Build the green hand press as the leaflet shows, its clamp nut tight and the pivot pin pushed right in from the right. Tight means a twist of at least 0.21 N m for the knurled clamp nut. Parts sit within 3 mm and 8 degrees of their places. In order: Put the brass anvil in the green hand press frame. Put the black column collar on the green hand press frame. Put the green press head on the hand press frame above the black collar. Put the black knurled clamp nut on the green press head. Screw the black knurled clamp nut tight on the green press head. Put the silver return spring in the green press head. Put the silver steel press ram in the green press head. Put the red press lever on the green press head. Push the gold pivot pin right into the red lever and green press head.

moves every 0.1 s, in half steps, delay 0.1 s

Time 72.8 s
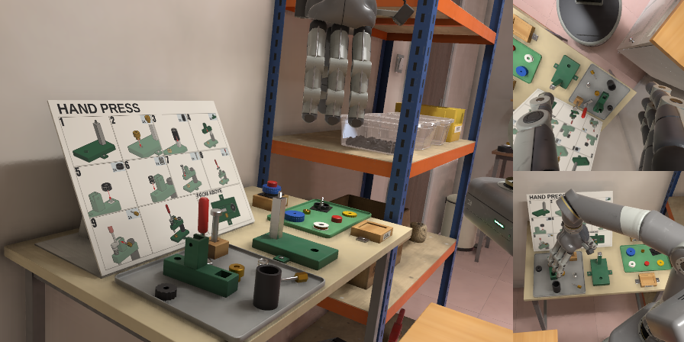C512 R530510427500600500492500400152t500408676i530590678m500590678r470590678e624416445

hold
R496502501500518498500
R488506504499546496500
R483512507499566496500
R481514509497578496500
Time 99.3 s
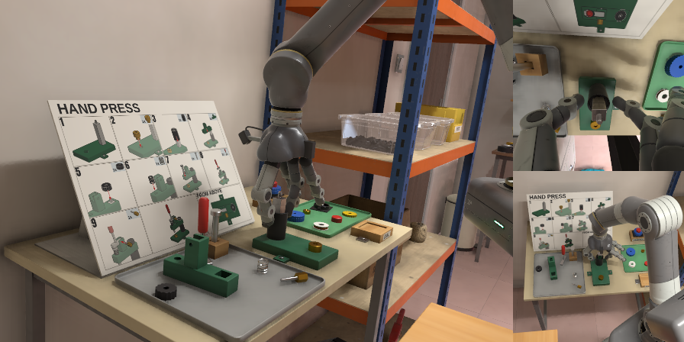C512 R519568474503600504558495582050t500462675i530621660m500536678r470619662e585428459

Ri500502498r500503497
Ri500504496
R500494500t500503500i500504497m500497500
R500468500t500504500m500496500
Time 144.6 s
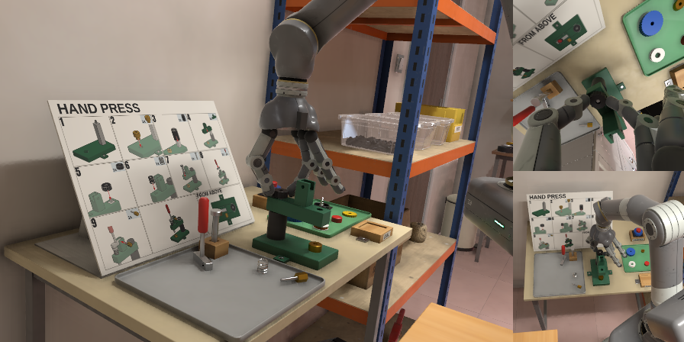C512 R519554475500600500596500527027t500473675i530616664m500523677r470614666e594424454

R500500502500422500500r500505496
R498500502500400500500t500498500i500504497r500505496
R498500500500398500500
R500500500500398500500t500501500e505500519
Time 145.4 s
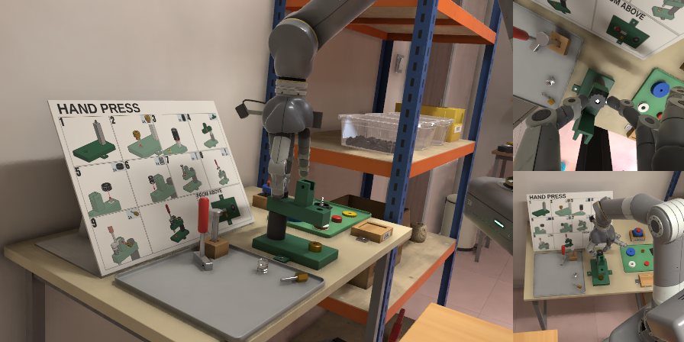C512 R518554475500600500512500599032t500470676i530621661m500525678r470621661e594424459

R500500500500520500500t500503499m500496498
R500500500500582500500t500508497i500502498m500487495r500497502
R502500500500604500500t500513495i500498502m500479492r500493506
R500500500500604500500t500514495i500494505m500478492r500493506
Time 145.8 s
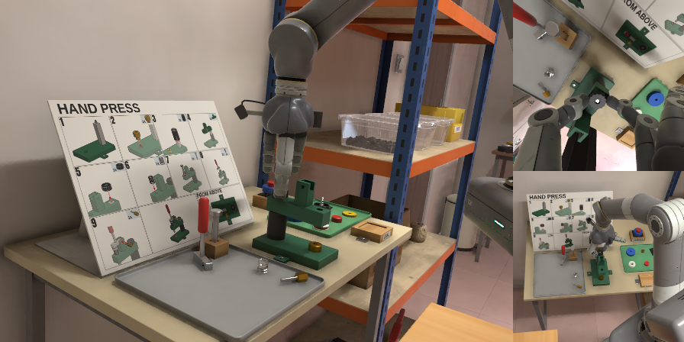C512 R518554475500600500515500599028t500472676i530620661m500523678r470624658e594424458

R500498500500602500500t500515495i500493505m500478492r500492506
R500498500500600500500t500513496m500480493r500493505
R500498498500598500500t500506498i500499500m500491497r500499500e501500494
R500498498500596500500t500499500i500505497m500501500r500505496
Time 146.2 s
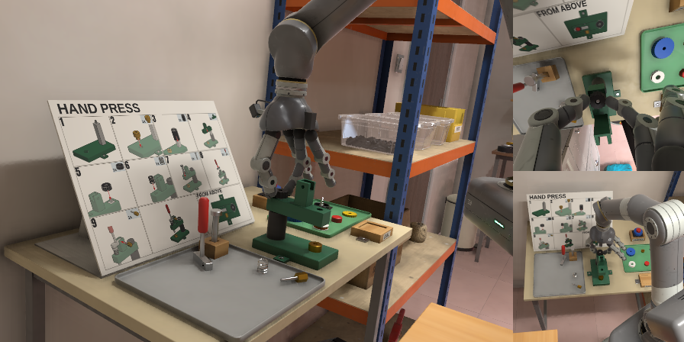C512 R519554475500600500581500559026t500473676i530612667m500522678r470614665e593424455

R500498500500558500500t500498500i500503498m500501500
R500500500500478500500t500497500i500501500m500502500
R500500500500418500500t500497500i500501500m500502500
R500500502500400500500i500502499
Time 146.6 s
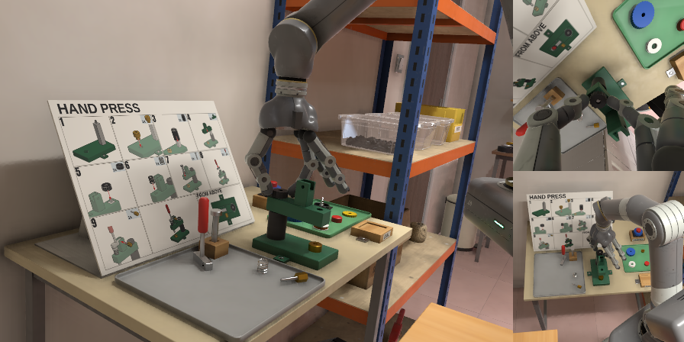C512 R519554475500600500596500530031t500471676i530615665m500525678r470618662e593424455

R500500500500400500500t500499500i500502498
R500500500500400500500i500505496m500502500r500503498
R500500500500398500500t500501500i500509492m500498500r500506495
R498500500500398500500t500505500m500494500
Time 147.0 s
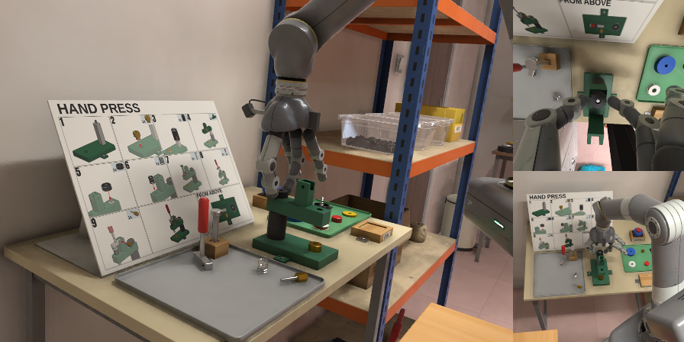C512 R519554475500600500548500588034t500469676i530617664m500527678r470620661e594424457

R498500500500398500500m500494500
R500500500
R502500500498528500500t500502499i500503497m500494498r500499501
R502500500498586500500t500508497i500499500m500485494r500494505
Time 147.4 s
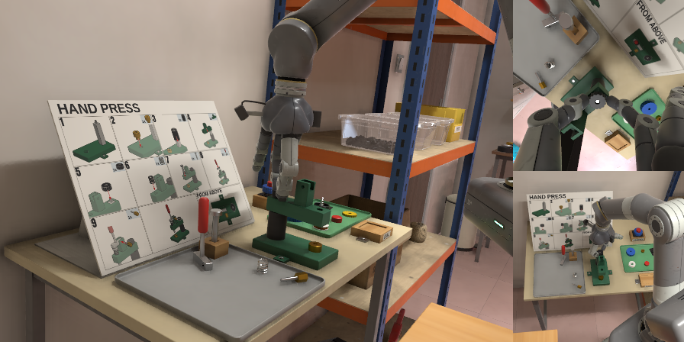C512 R518554475500600500485500599030t500472676i530621660m500524679r470625657e594424459

R502500500500604500500t500513496i500496503m500478491r500493506
R500500500500604500500t500514495i500493505m500478491r500492506e499498492
R500498500500600500500i500494504m500478492r500492506
R500498500500600500500t500512496i500499501m500481493
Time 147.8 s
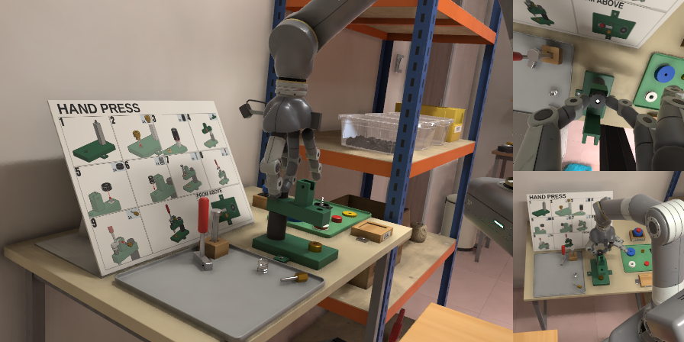C512 R519554475500600500554500584026t500473675i530613667m500522678r470618662e594424457

R500498498500600500500t500505499i500504498m500492498r500501500
R500498498500598500500t500499500i500507495m500501500r500505496
R500498500500550500500t500498500m500502500
R500500500502470500500t500497500m500503500
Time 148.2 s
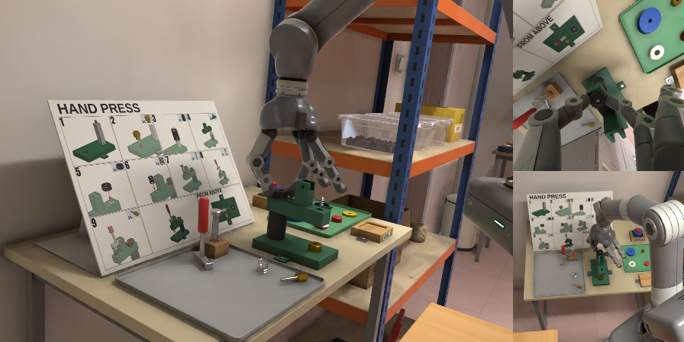C512 R519554475500600500597500523027t500473676i530611668m500523678r470616664e593424454

R500500502502414500500t500497500m500502499
R500500500500400500500
R498500500500400500500t500499500i500505496m500502500r500501499
R500500500500398500500i500507494m500502500r500503498
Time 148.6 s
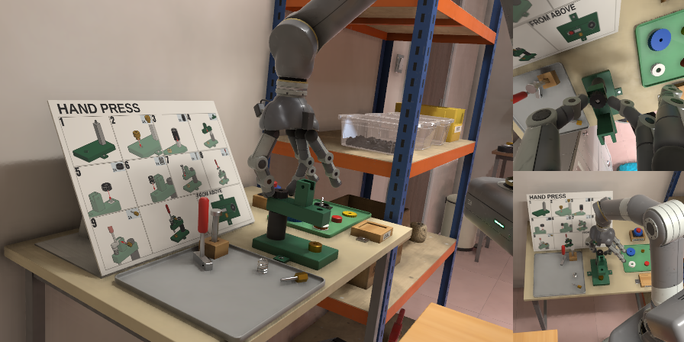C512 R519554475500600500577500564033t500470676i530612668m500526678r470619661e594424455

R500500502500398500500t500502500i500513489m500498500r500506495e503502522
R500500502500398500500t500505500m500495500r500505496
R498500500500400500500m500495500
R500500498500452498500t500499500m500496500
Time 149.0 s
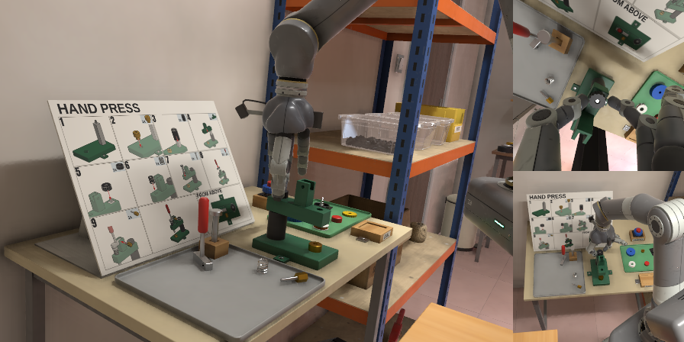C512 R518554475500600500508500600032t500470676i530618663m500526678r470623658e595424459

R502500500500536498500t500503499i500504496m500495498r500500501
R502500502498590500500t500508497i500501499m500487495r500494505
R502500500500604500500t500514495i500496503m500480492r500493506
R500500500500604500500t500514495i500494505m500480492r500490509
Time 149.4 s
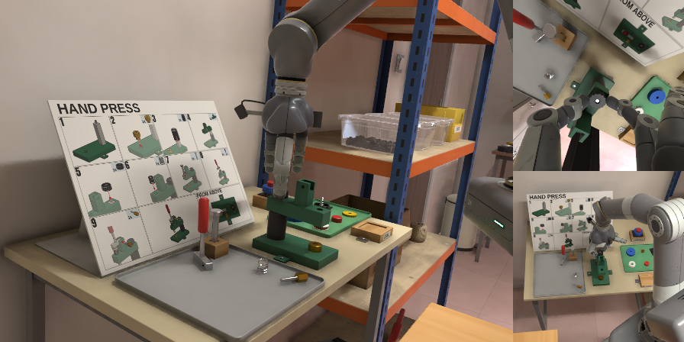C512 R518554475500600500519500598028t500472676i530620661m500523677r470624657e594424459

R500500498500600500500t500514496i500493505r500493505
R500498498500594500500i500495503m500480493r500495504
R500498500500560500500i500496503r500494504
R500500500500522500500i500494504r500493504
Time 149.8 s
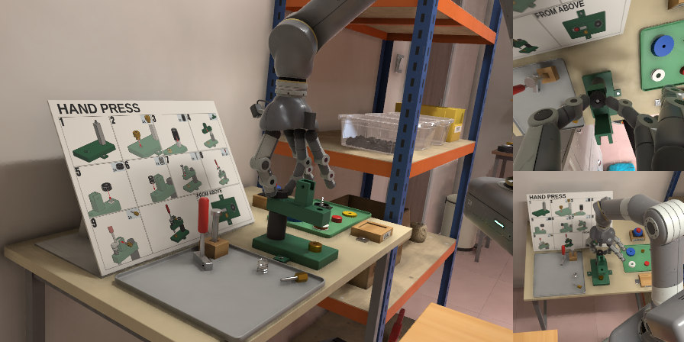C512 R519554475500600500582500558025t500474675i530611668m500522677r470612668e593424455

R500500500i500493504r500495503
Ri500498501r500495503
R500500500502504500500t500510497i500500499m500483494r500496502
R500500500502538500500t500504499i500502499m500494498r500499500
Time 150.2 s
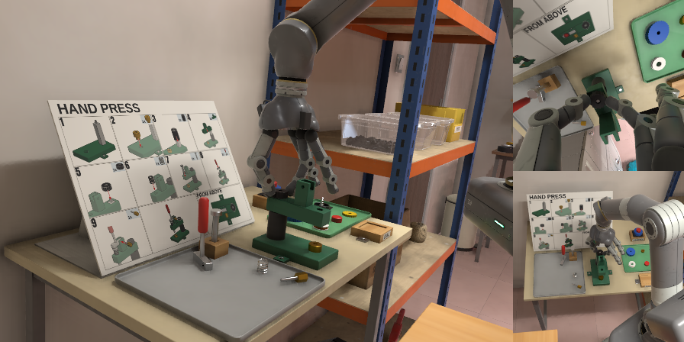C512 R519554475500600499587500549025t500474675i530604672m500522677r470605672e593424455

R500500500500576500500t500499500i500501500m500501500r500502499
R500500500500540500500t500498500m500502500
R500500500500462500500t500497500m500502500
R500500500500412500500e505500519
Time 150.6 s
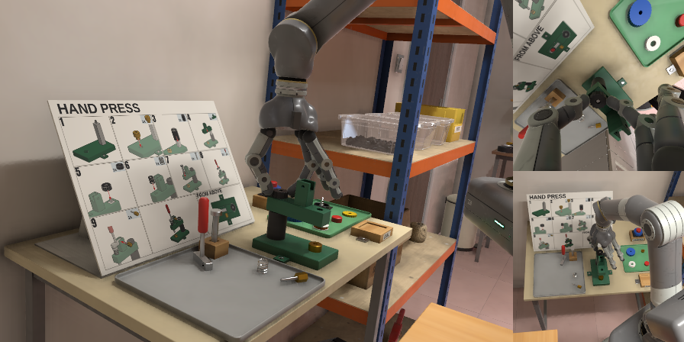C512 R519554475500600500598500519029t500472675i530607671m500525678r470605671e593424453

R500500500500400500500
R500500502500400500500t500500499
R500500500500398500500t500499500i500506496m500502500r500508495
R498500500498398500500t500502501i500518486m500498501r500519485
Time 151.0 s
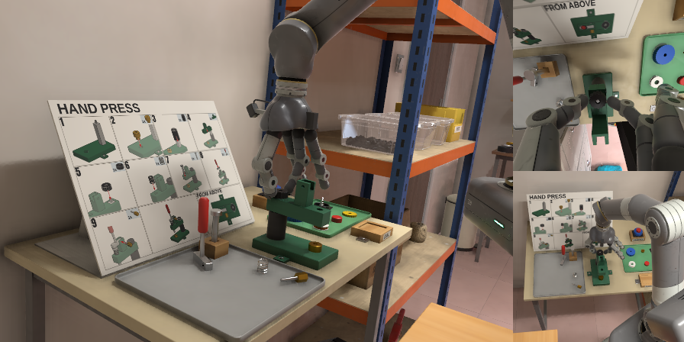C512 R519554475500600500561500579032t500470675i530607671m500526678r470606671e594424457

R498500502498398500500t500503501m500496501
R500500502500400500500t500504500m500496500
R500500500500460500500t500501499m500498499r500507494
R502500500500546500500t500507498i500499500m500490496r500503497
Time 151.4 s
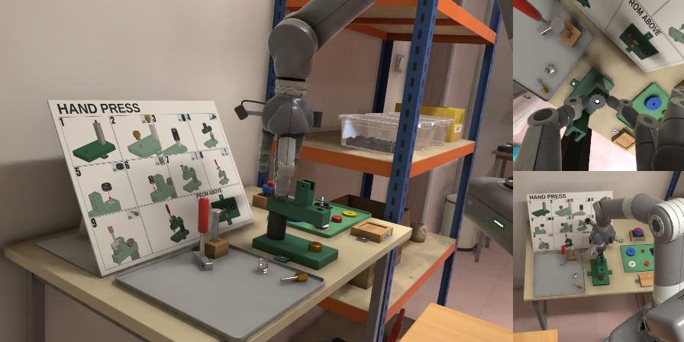C512 R518554475500600500487500599030t500471676i530623659m500525679r470619662e595424460

R502500500500592500500t500512496i500495504m500482493r500499501
R500498500500602500500t500515495i500492506m500479492r500493506
R500498500500604500500i500492506r500492506
R500498500500602500500t500514495i500492506m500480492r500492506
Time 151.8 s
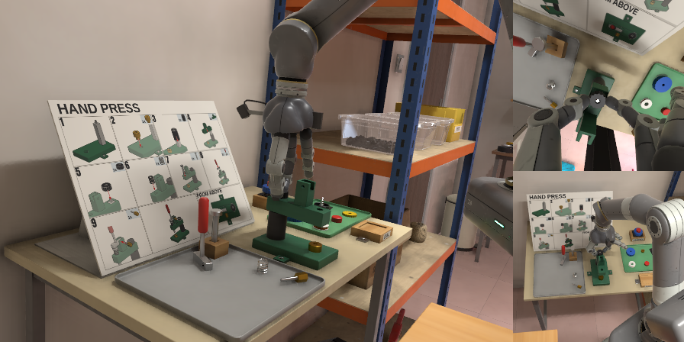C512 R519554475500600500540500592026t500473675i530619661m500522677r470620661e594424457

R500498500500598500500t500511497i500495503m500484495e499500492
R500498500500598500500t500504499i500501499m500495498r500502499
R500498500500596500500t500499500i500505496m500501500r500505496
R500500498502536500500t500498500m500502500
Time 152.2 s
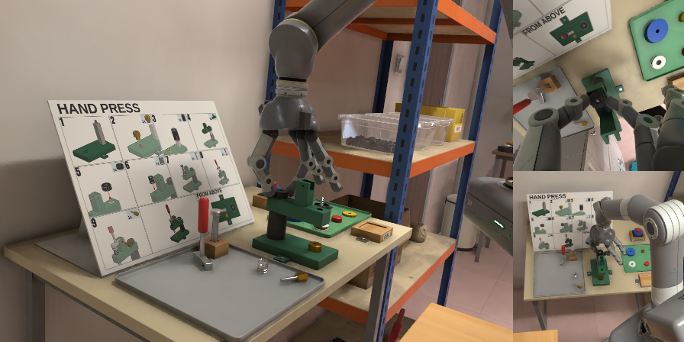C512 R519554475500600499592500538026t500473675i530612666m500523678r470613667e594424455

R500500500500454500500t500497500m500502500
R500500502500410500500
R498500502500400500500t500498500
R500500500500398500500t500499500i500503498m500502500r500503498
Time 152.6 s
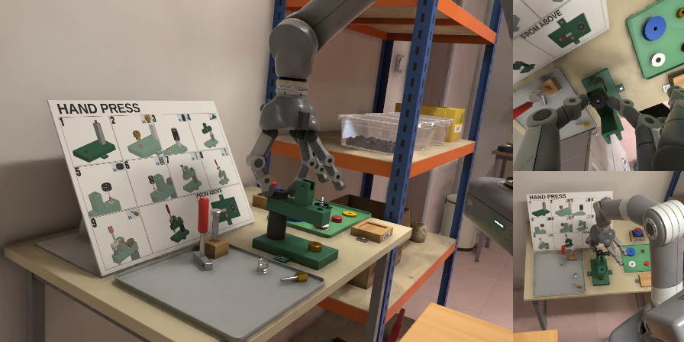C512 R519554475500600500586500551032t500470676i530617663m500525678r470617663e594424455

R500500500500398500500i500505497r500505496
R500500500500398500500t500504500i500507495m500496500r500506495
R498500500500398500500e503502520
R498500500500404500500t500504500
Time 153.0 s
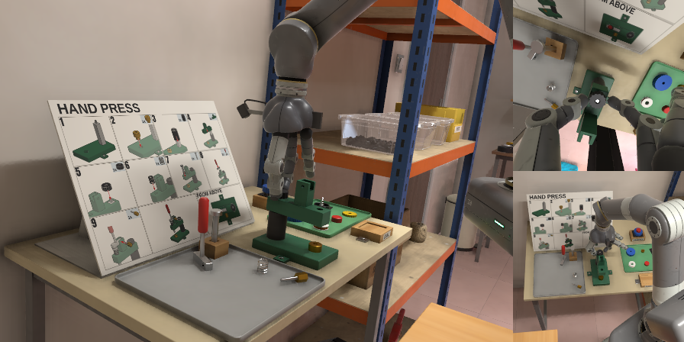C512 R518554475500600500524500597033t500470676i530623659m500526678r470621660e594424458

R500500500500470500500t500501500m500498500
R502500500500552500500t500506498i500498501m500491497r500499500
R502500500500594500500t500512496i500494505m500483494r500496504
R502500500498604500500t500514495i500491507m500479492r500492506
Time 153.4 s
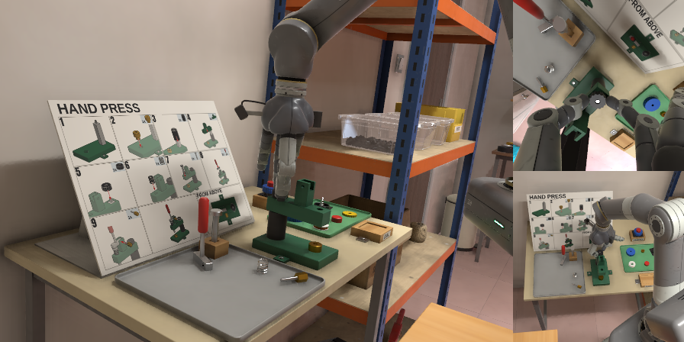C512 R518554475500600500503500600028t500472676i530623658m500523678r470622659e594424459

R502500500500602500500i500492506r500492506
R502500498500600500500t500514496i500495504m500479492r500492506
R502498498500600500500t500510497m500485495r500496503
R500498498500598500500t500503500i500504497m500495499r500502499
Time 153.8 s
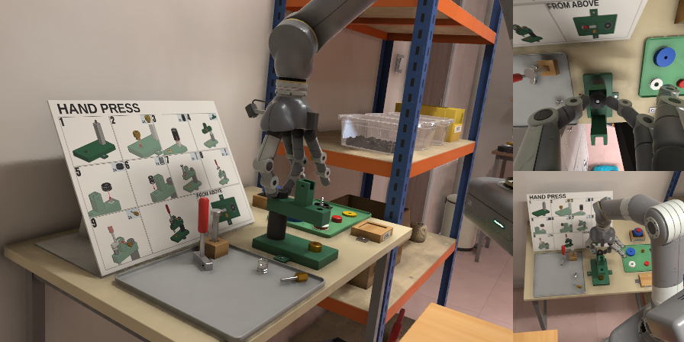C512 R519554475500600500573500568026t500473675i530609670m500522678r470613667e594424456

R500500498500592500500t500499500i500505497m500501500r500505496
R500500498500530500500t500497500m500502500
R500500500500448500500t500497500m500502500e502500514
R500500502500406500500i500501499
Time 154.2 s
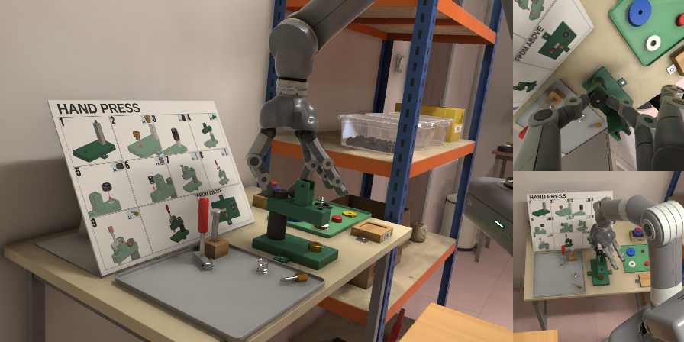C512 R519554475500600500598500521030t500472676i530612668m500525678r470615665e593424453

R498500502500400500500t500499500i500499501
R498500500500400500500i500502499m500502500r500502499
R500500500500398500500i500507494m500503500r500505496
R500500502500398500500t500504500i500511490m500495500r500508493
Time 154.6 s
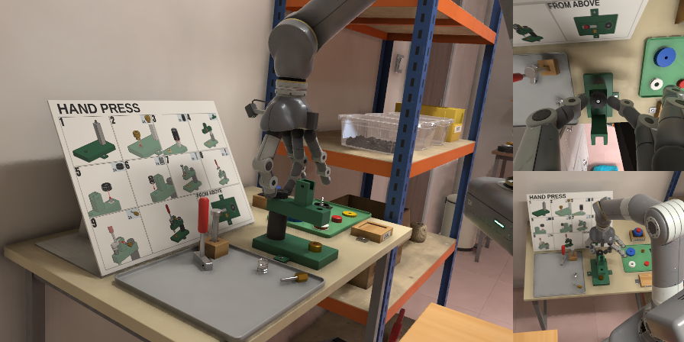C512 R518554475500600500558500581033t500470676i530613667m500526678r470617663e594424457

R500500500500398500500
R498500500500406500500t500504500
R500500500500478500500t500502499i500507494m500496498r500501499
R502500500500560500500t500507497i500503497m500488495r500495504
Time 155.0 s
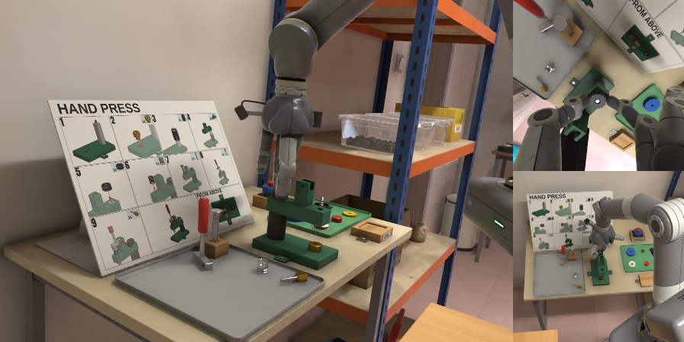C512 R518554475500600500485500599030t500471676i530618662m500524679r470624657e594424459

R502500500500596500500t500513496i500498501m500480492r500493506
R502500500500602500500t500514495i500494505m500480492r500492506e499500494
R502498500500602500500t500514496i500494505m500480493r500492506
R500498500500602500500i500496503r500492506
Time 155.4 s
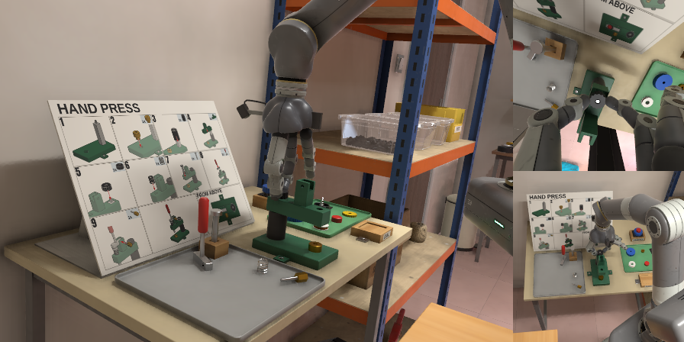C512 R519554475500600500543500590026t500473675i530614666m500522677r470619662e594424458

R500500498500600500500t500509497i500498501m500487495r500496503
R500500498500598500500t500502499i500501499m500497499r500502498
R500498498500588500500t500498500i500503498m500501500r500505496
R500498500500520500500t500497500i500502499m500502500
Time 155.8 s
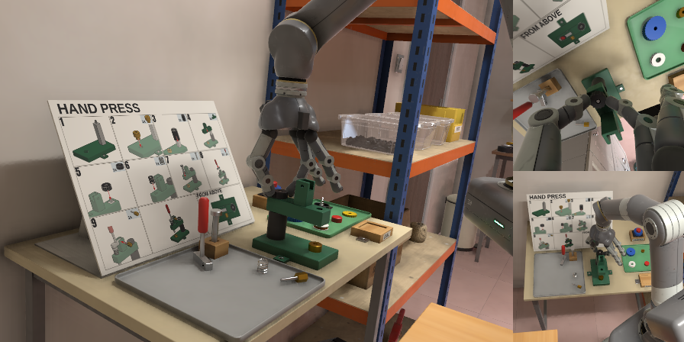C512 R519554475500600500594500534026t500474675i530610668m500523678r470612666e593424455

R500500500500442500500t500497500i500501500
R500500502500404500500
R500500502500398500500
R500500500500400500500t500501500i500503497m500502500r500502499
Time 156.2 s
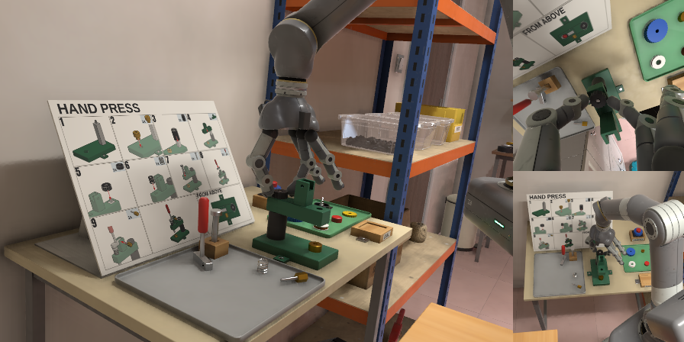C512 R519554475500600500583500555032t500470675i530613667m500525678r470617663e594424455

R500500500500400500500t500500501i500506495r500504497
R498500500500398500500t500504500i500513489m500495500r500507494
R498500500500398500500m500495500r500506495
R500500500500412500500t500505500e505502519
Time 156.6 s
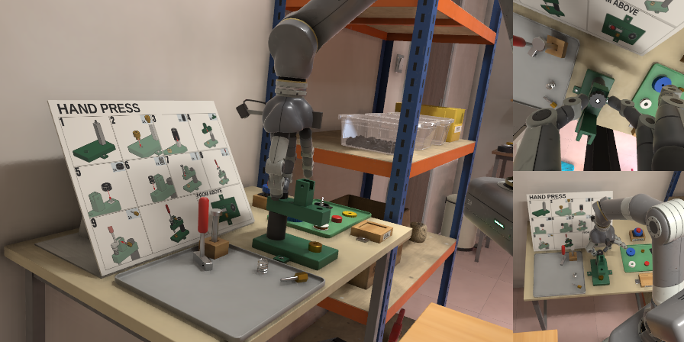C512 R518554475500600500520500598032t500471676i530614666m500526678r470621660e594424458

R502500500498484500500t500502500m500497499r500501499
R502500502498564500500t500507498i500502499m500488496r500495504
R500500500500600500500t500512496i500497502m500481493r500493506
R500500500500604500500t500514495i500493506m500479492r500492506
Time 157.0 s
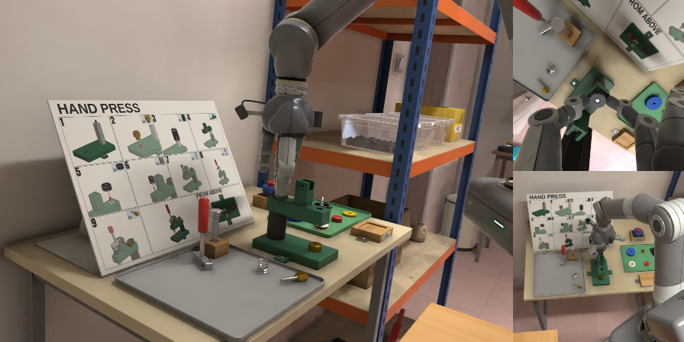C512 R518554475500600500507500600028t500472676i530621660m500523678r470623658e595424459

R502500500500602500500t500515495i500492506m500478492r500492506
R500500500500600500500i500492506r500492506
R500500500500584500500i500492506r500492505
R500500500500544500500i500492505r500492505
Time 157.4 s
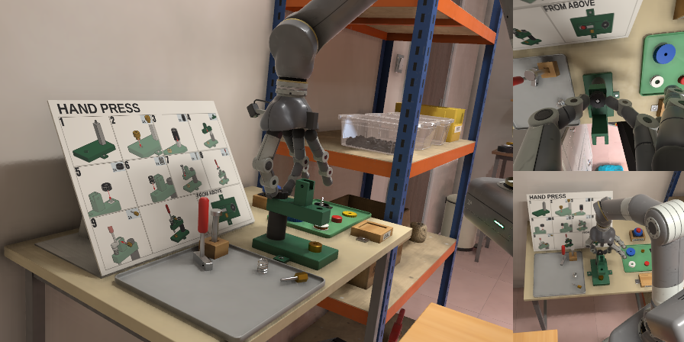C512 R519554475500600500576500565026t500473675i530613666m500522678r470614665e594424456

Ri500493504r500492505
Ri500497502r500492505
Ri500495502r500492504
Ri500495503r500492504
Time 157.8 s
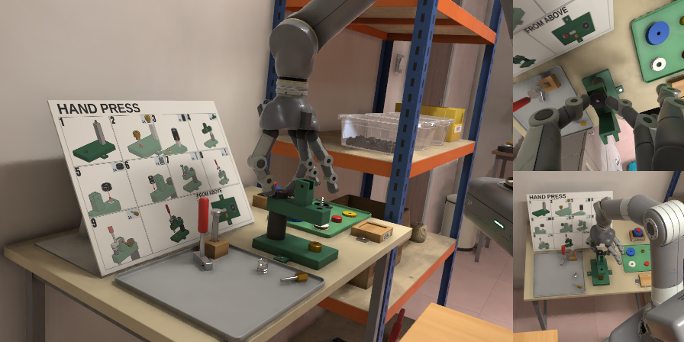C512 R519554475500600500587500549025t500474675i530605672m500522678r470604671e594424455

Ri500497502r500493504
Ri500496502
R500502500i500498501
Ri500499500
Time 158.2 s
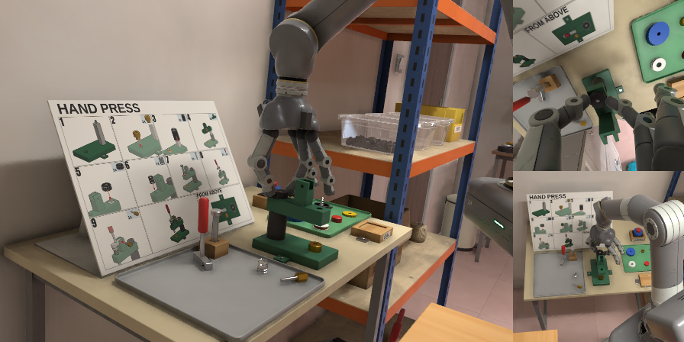C512 R519554475500600500587500550025t500474675i530601674m500522678r470596676e594424455

Ri500499500r500499500
hold
R500502500500504500500t500512496m500481493
R500502500500536500500t500505499m500492498
R500500498500576498500t500499500i500501500m500501500r500501500
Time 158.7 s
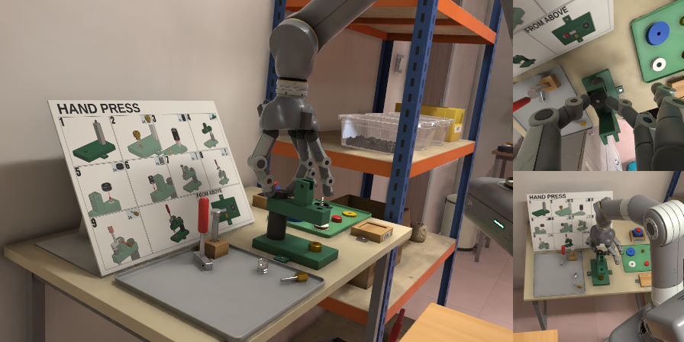C512 R519554475500600500587501549026t500474675i530598675m500522678r470594676e594424455

R500500498500544498500t500498500m500502500
R500502500502464500500t500497500m500503500
R500502502500414500500t500497500
R500500502500398500500
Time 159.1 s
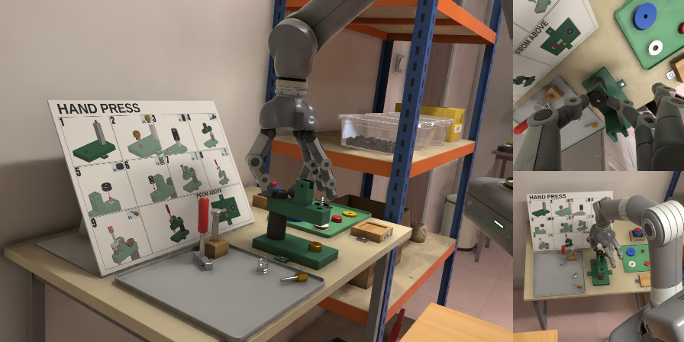C512 R519554475500600500594500533030t500472676i530599675m500525678r470595676e593424454

R498500502500396500500i500502499m500502500r500502499e505500519
R500500500500398500500i500513492m500502500r500515492
R500500500500398500500t500504500i500525482m500495500r500529481
R498500500500396500500t500505500r500526482
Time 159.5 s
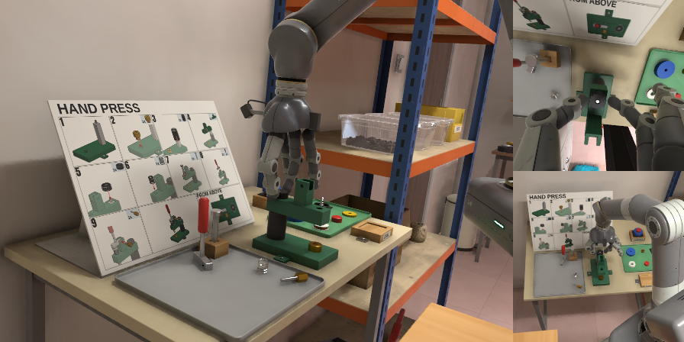C512 R519555475500600500543500590035t500469676i530602673m500527678r470599675e594424458

R498500500500402500500
R500500500498470500500t500501500m500497499
R502500500498552500500t500504499i500498502m500492497r500498502
R502500500500594500500t500507497i500494505m500488495r500493506
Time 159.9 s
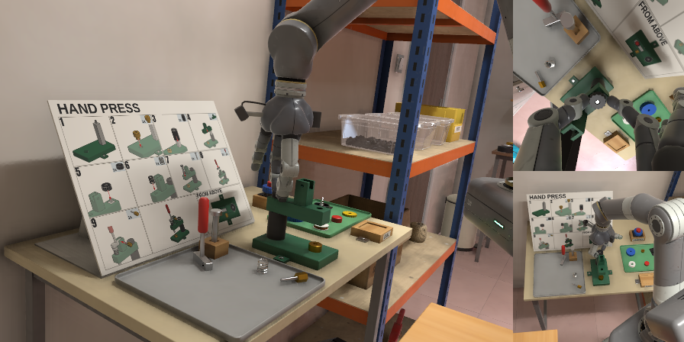C512 R518554475500600500487500599030t500472676i530624658m500525679r470624657e594424460

R502500500500604500500i500492506
R500500500500604500500t500508497i500492506m500488496r500492506
R500498500500602500500t500508498i500492506r500492506
R500498500500598500500t500506499i500496503m500492498r500496503e499498494
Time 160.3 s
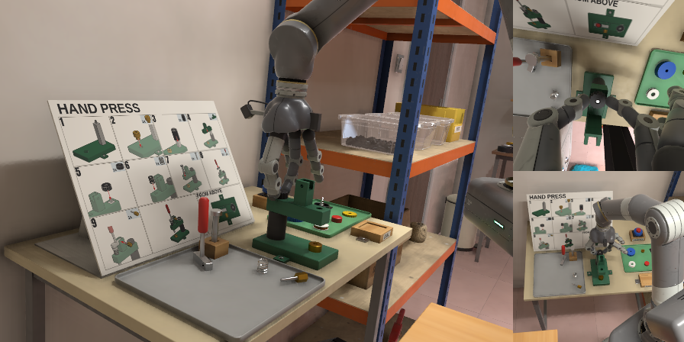C512 R519555475500600500559500581027t500472675i530616663m500523678r470617663e594424456

R500498498500598500500t500502500i500501499m500498500r500502499
R500498500500592500500t500499500i500505496m500501500r500505496
R500500498500528500500t500497500m500502500
R500500500500448500500t500497500m500502499
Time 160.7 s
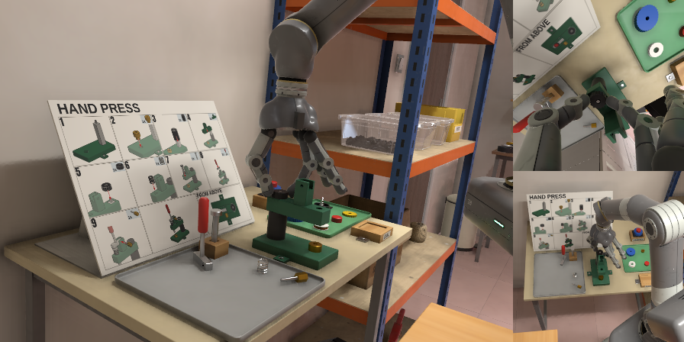C512 R519554475500600500598500520028t500472676i530614665m500524678r470617664e593424454

R500500502500406500500t500497500
R500500502500398500500t500499500r500503498
R500500500500396500500i500503498m500502500r500503498
R498500500500396500500i500505496r500505496
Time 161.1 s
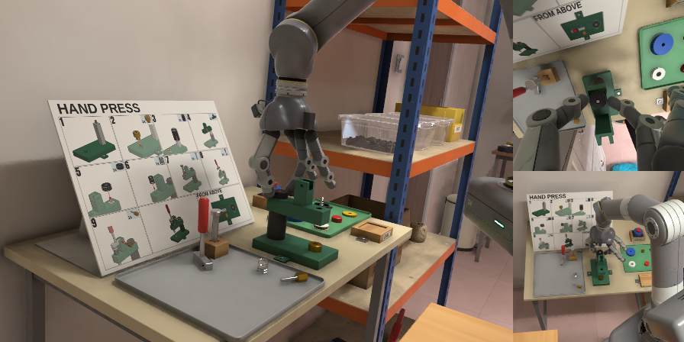C512 R519554475500600500572500570033t500470676i530617663m500526677r470613667e594424456

R498500500500396500500t500505500i500507495m500496501r500510491
R500500500500398500500m500496500
R500500500500414500500m500496500
R500500500500486500500t500501500
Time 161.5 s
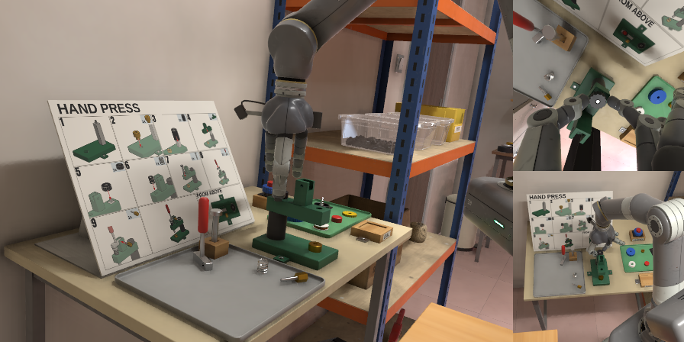C512 R518554475500600500500500600029t500472676i530625657m500525678r470618663e594424459

R502500502500564500500t500504498i500498501m500494498r500505496e500500498
R502500500500598500500t500507498i500494505m500490497r500501500
R502500500500604500500t500508497i500492506m500489496r500496504
R500500500500602500500i500492506m500489497r500491507
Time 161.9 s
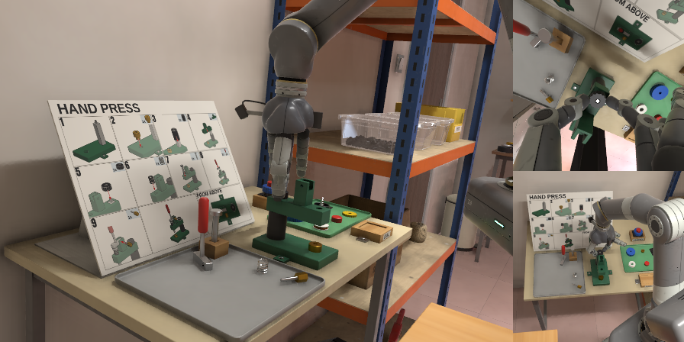C512 R519554475500600500527500596028t500472676i530622659m500523678r470621661e594424459

R500500500500600500500t500508498i500492506
R500500500500584500500i500492505r500493505
R502502498500544500500t500507498i500492505r500496502
R502502498500512500500i500492505m500488496
